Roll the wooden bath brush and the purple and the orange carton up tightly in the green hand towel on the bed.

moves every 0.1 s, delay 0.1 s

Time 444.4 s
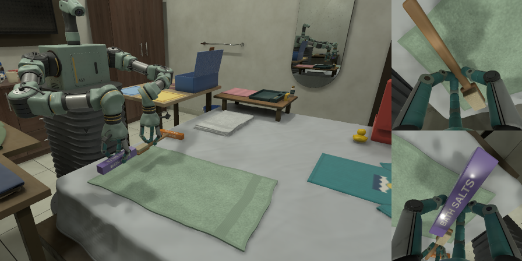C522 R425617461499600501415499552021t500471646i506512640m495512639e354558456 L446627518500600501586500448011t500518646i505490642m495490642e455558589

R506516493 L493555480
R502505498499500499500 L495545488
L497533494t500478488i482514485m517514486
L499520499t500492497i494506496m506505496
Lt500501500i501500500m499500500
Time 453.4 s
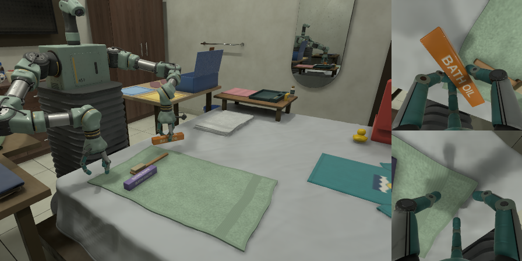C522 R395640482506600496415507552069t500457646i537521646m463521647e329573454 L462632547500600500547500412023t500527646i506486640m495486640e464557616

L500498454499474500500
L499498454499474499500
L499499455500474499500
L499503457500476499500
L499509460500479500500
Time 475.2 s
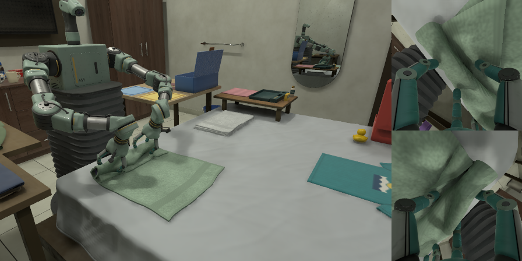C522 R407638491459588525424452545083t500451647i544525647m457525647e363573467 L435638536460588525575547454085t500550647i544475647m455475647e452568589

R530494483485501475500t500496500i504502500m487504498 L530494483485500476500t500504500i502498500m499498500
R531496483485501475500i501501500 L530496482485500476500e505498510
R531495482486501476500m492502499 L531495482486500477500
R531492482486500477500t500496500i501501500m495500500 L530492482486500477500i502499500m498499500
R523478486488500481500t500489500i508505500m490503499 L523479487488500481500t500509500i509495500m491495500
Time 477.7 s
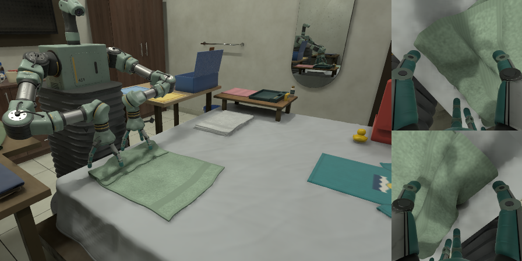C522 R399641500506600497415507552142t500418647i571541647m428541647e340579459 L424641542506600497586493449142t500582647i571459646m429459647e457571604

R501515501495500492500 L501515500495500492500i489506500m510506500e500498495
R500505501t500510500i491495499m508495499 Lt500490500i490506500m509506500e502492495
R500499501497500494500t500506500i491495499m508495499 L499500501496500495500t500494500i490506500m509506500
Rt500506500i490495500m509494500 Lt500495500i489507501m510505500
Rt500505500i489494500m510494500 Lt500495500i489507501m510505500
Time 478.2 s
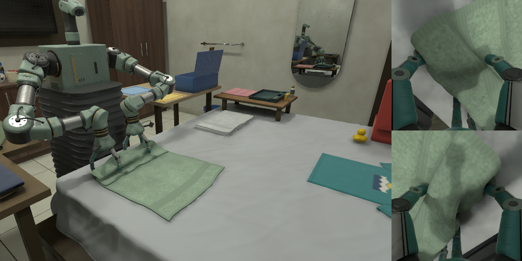C522 R400646499513599493415515551116t500434647i557533646m443533647e337585462 L424646542513599493585485449116t500566647i558466646m444468647e456572603

Rt500506500i489494500m510494500 Lt500494499i489507500m510505499
Rt500507500i490494500m510494500 L500499500t500493499i489506500m510506499
Rt500508500i489494500m510494500 Lt500492500i489506500m510506500
Rt500508500i490494500m510494500 Lt500492500i489506500m511507500
Rt500508500i490494500m510494500 Lt500491500i489506500m510506500
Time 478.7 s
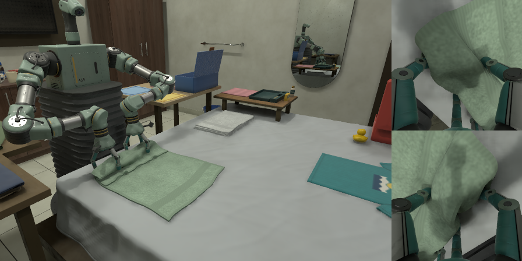C522 R400646500513599492416515551087t500444647i542525647m457525647e336585462 L424646542513599492585485449090t500557647i546473646m458475646e456572603

Rt500508500i490494500m510494500 Lt500491500i489506500m510506500
Rt500508500i490494500m511494500 Lt500491500i490506500m510506500
Rt500511500i490494500m511494500 Lt500488500i490506500m510506500
Rt500512500i494496500m510494500 Lt500488500i490506500m510506500
R499499501t500512500i495497500m505496500 Lt500488500i489506500m505503500
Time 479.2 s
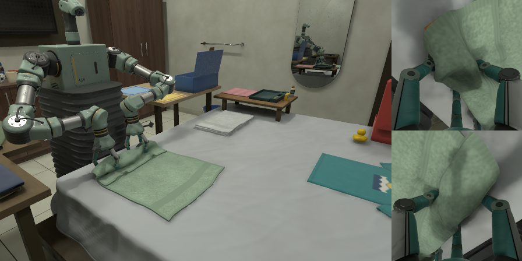C522 R400646499514599492416516551061t500453647i530518647m470518647e336585462 L424646542513599492585485449065t500546647i534480647m469481647e456572603

Rt500499499i495495499m504496499 Lt500497499i498502499m503503498
Rt500505498i494494498m505496498 Lt500493499i493505498m509507497
Rt500509497i490491496m509493496 Lt500489497i490508496m514510495
Rt500514498i488491496m511493496 Lt500487497i488508496m514510495
Ri490492496 Lt500487498
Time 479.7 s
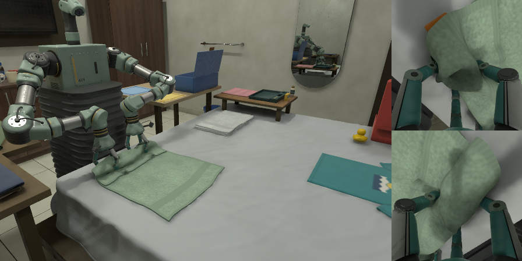C522 R400646499514599492416515551049t500456646i524516646m479513645e336585462 L424646542513599492585485449058t500545647i528482646m474481646e456572603

Li493507497
Rt500512498i494492497m504497499
hold
Ri494491497
Rt500512498 Li495506498
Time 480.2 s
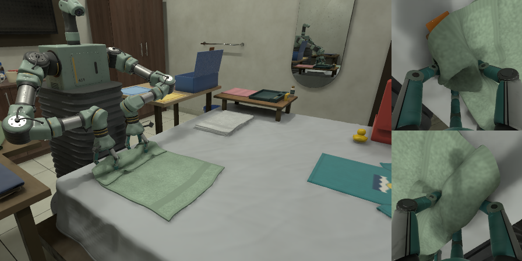C522 R400646499514599492416516551039t500458647i518516645m486509643e336585462 L424646542513599492585485449054t500545647i524483645m475481646e456572603

Rm502498499 Lm509510497
hold
R500498501502500504500 L500498501502500503500
R500496501505500510500m502497499 L501496501506500509500
R500493501509500517500 L501493501510500516500
R500491501512499521500 L502492500513500521500
R500490501514500523500t500512497 L501491500514500523500
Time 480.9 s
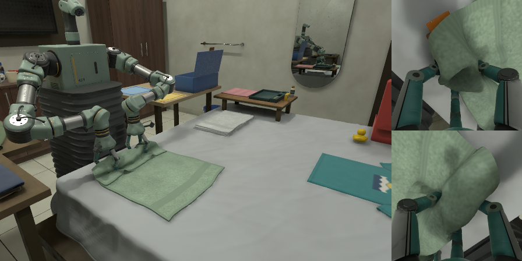C522 R400646499506600496415508552037t500459647i516515644m487509643e339583461 L425646542507600496585492449053t500545647i523483645m477481646e456571603

R500490501515500523500i496492498 L501491499514500524500
R501490501515500523500 L501490499514500524500
R501490500514500523500t500512498 L501490499513500524500
R502490500514500523500 L502491499513500524500
R502491500514500523500m502497499 L502492498513499524500
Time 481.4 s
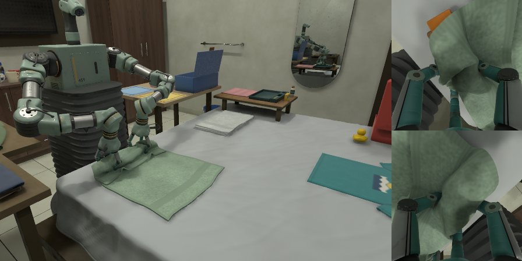C522 R399643500477596514418473550036t500459647i515514644m487510643e350577462 L424643542477596515582527450052t500545647i523484645m479481646e456570600

R502492500514500523500i496493498 L502493498514499523500
R502493500515500523500t500513497 L503493498514500523500
R503493499514500524500 L503494498514500523500
R503494499514500524500m502496499 L503494499514500524500t500486498
R504495499510500517500t500511498i499494499m499498500 L503495498t500488498i498504499m503509497
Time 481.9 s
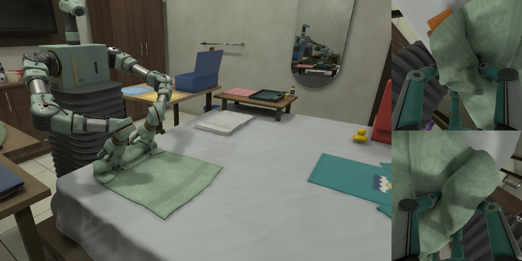C522 R399640500450581531431441542035t500459647i514514644m487510643e362573467 L425640542450581531569559458051t500545647i523484645m479481646e452569590

R505496498504500506500t500505499i510500501m489504503 L504496497503499506500t500493499i505500501m494504500
R507497497498500495500t500497499i521507502m477511503 L505498496496500495500t500499500i514495502m484498501
R507498497494499489500t500495500i524509502m475513503 L506499496492500488500t500501500i517494502m481496501
R508499497492500486500t500495500i522509501m476512501 L507500496491500484500i515494501m482497501
R508500496491500485500t500496500i512505500m482508500 L509500496490499483500i508496500m487498500
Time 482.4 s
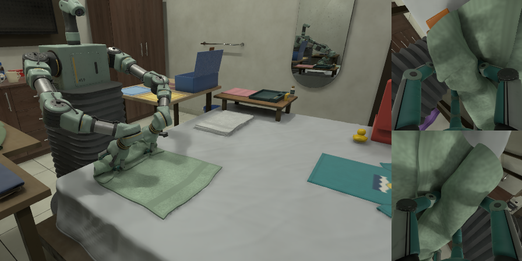C522 R401639499442574535437433538060t500456647i530519647m471518646e369572470 L427640541443574535563567461066t500545647i533480647m468478647e449569585

R507500496492500487500t500498500i504502500m487505499 L508500496491500485500i502498500m491500499
R505499497m491503499
Rm496500500 Li499500500m496504499
Rt500505499i494497499m506495500 Lt500499500i499501500m497503500
Rt500509499i490494498m512491499 Lt500495499i494504499m505506500
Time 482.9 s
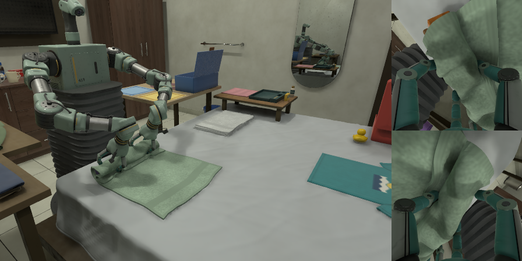C522 R404640497454584528428446543081t500453647i541524647m456527646e364572467 L430640539456586527573551455080t500546647i540476647m456473646e453567590

Rt500510499i488493498m514491499 Lt500491499i490506499m510508500
Rt500508499m510493499 Lt500490498i488507498m513510499
Rt500505500 Lt500493499i493505498m510508499
Rt500504500i497497500m502498500 Li496504499m506507499
R499500500i499498501 Lt500495500i499503500m502506500
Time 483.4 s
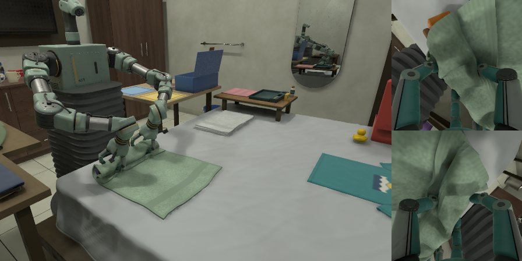C522 R404640497454584528428446543054t500465645i530519645m470518645e364572467 L430640539456586526573551455066t500541646i532479646m464474646e453567590

Rm500500501 Lt500496500i500502501m501506501
Lt500497500i501502501m500505501
R499500501
Ri500498500m499500500 Li501502500
Li501502500m499505500
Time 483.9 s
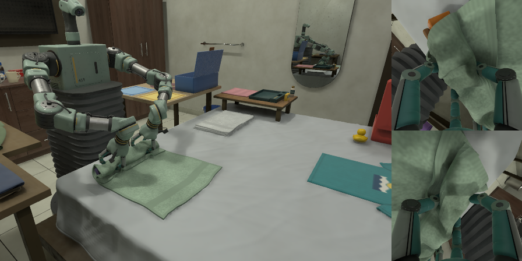C522 R404640497454584528428446543053t500466646i529519646m470517646e364572467 L430640539456586526573551455067t500541647i532479646m464474646e453566590

Ri501498500m499501500
R500500500499500499500t500500501 L500501501500499499500t500498500
R505501497496500494500t500496501i504500501m497502501 L505501498498499496500t500501500i504500500m498504500
R511501494493500488500 L512501494496499492500t500502500i505500500
R518501490490500484500t500486500i512504500m489506500 L518500490494500489500t500511500i512495500m490500500
R522500487490500482500t500483500i517506500m485508500e491508498 L523499487492500486500t500511500i512496500m490501500
R526499485490500483500t500486500i518505500m483509500 L526498485491500484500t500509500i512497500m488504501
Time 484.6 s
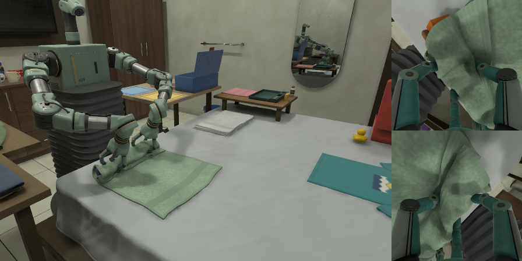C522 R406640495461589523424455546062t500461647i532523647m467520647e362573466 L432639538461589523576546454075t500544647i537476646m463470646e454565591

R526498485492500486500i516501500m482506499 L527497484490500483500i508500500m489508501
R521498489494500490500i512497500m483503499 L522499488i505502500m492509502
Ri507494500m483501499 L514502492495499491500i502504500m493513502
R507501500i502497500m484499499 Li500505500m494516502
Ri495499500m484497499 L504505499i497503500m494520502
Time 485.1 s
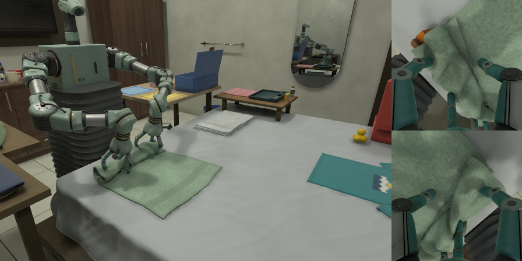C522 R415640489476596514417472549094t500447647i553528646m458531646e361574466 L440637532474596514581529449099t500553647i550472646m456458645e455562592

R502501505499501499500i493500501m484496499 Li496501500m495523502
Rm484495499 Lm495525502
Rm484494499 Lm495527502
Rm484494499 Lm496528502
Ri499500500 Lm496529502
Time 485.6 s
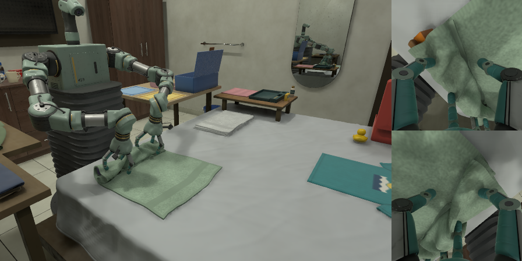C522 R415640489478596514417474549091t500447647i547527647m455529646e360574466 L441637532475596512581528449095t500553647i547474646m455460645e456562593

Rm485495499 Lm496530501
Rm485495499 L502507500m496531501
Lm496531500
Lm497532500
L503508501502498495500m494536499
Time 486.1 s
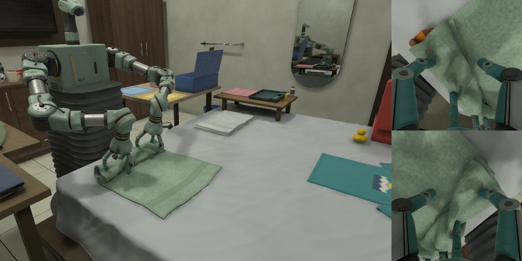C522 R415639488478596515417474549090t500447647i546527647m454526647e360574466 L441636532474596512581528448093t500553647i547474646m455465646e456562593

L503509501m494536498
Lm494537498
Lm494538497
R501500506498501500500t500504500i497498500m496497500
R495488506496501497500t500505500i496498500m503498500 Lm495538496
R487474506494501493500i496498500m504498500
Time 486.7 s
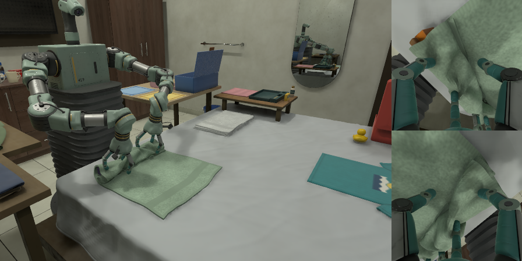C522 R415639489478596515417474549089t500447647i546527647m455525647e360574466 L440636532474596512580529448092t500553647i547474646m455468647e456562593

R475469510491501489500t500501500i499499500m501500500 Lm496538496
R465473514491501487500t500507499i491495499m510495499 Lm498535496
R465490516492500488500t500502500i498499500m500501500 Lm502523497
R472506515494500491500t500507499i492496499m509495499 Lm502509500
R483520510497500494500t500498500i503502500m496503500 Li499499501m500505501
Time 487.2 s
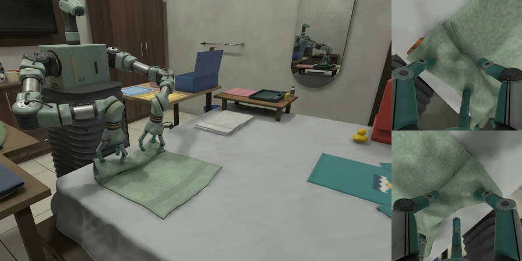C522 R408631492490599506415489551071t500455646i538521646m463521646e350570459 L442636531475596510582526449089t500553647i547474646m450498643e456562593

R494525505i503502500 Li498499501m499501502
R504520498 Lm499497503
R510511494 Lm499494504
R514502492 Li497499500m499491504
R515498491 Lm499488504
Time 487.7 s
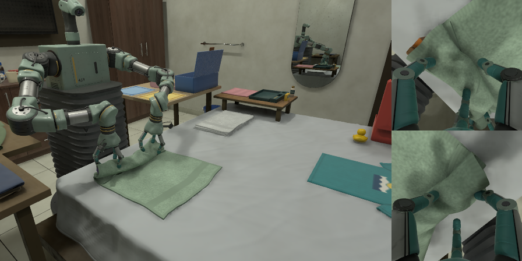C522 R405638493496600503415495552077t500453646i540523646m460523646e345575459 L442636531477597510583525450088t500553647i547474647m450498643e456561593

R512497494 Li497499500m499485504
Li498499500m500484504
Li499500500m500483504
Li501501500m500484504
Ri500499500 Lm502486503
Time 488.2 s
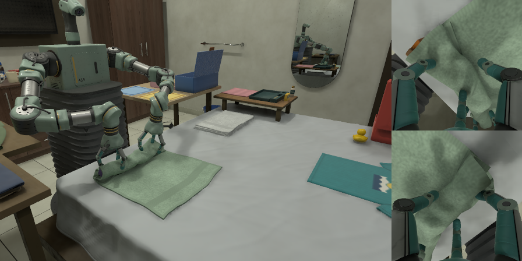C522 R409638491495600503415494552078t500453646i541524646m460524646e348575460 L442636531476597510583526450090t500553647i544473647m449484645e456561593

R500499500 Lm503491502
Rm500499500 Li501500500m505495501
R500499500 Lm505500501
Lm506505501
Rm499498500 L498505503m507509501
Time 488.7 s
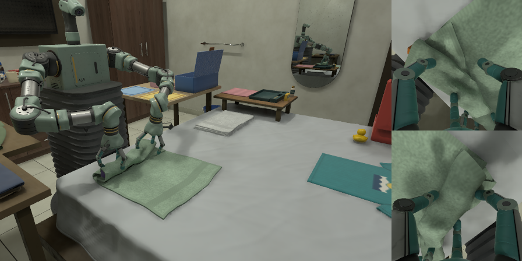C522 R409638491496600503414495552078t500453646i541524647m460525646e348575460 L442637531476596511582527450096t500553647i545474647m449462647e456562593

Lm508511501
Lm508512501
Rm500498501 Lm508513501
Lm507512501
Rm501500500 Lm506512501
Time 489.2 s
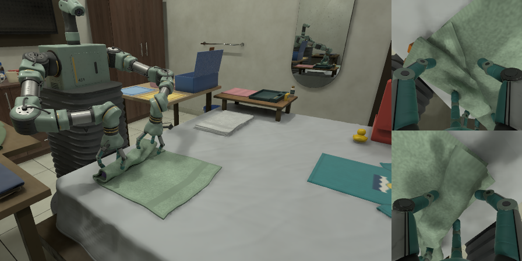C522 R409638491496600503415495552078t500453646i541524647m459523646e348575460 L442637531476596512582527450092t500553647i545474647m454469646e456562593

hold
Lm504510501
Lm503510501
hold
Lm502509501
